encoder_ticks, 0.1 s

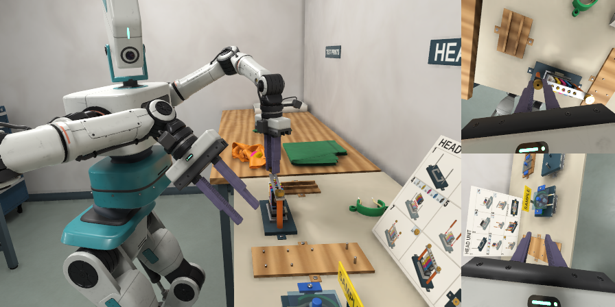R joints 132 80 -121 143 -121 79 152, 450 -326 185, 69 -15 -71, -72 -11 -68, 37. L joints 119 15 -117 86 -60 75 97, 481 59 132, 0 0 -100, 60 -80 0, 23. Torso joints 295. Base. Camera 544 -896 489, -19 93 -30, 98 18 -6
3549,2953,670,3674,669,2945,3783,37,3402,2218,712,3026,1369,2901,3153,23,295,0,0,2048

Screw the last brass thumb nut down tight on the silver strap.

3549,2952,670,3674,670,2945,3783,37,3399,2217,705,3030,1367,2890,3154,0,295,0,0,2048
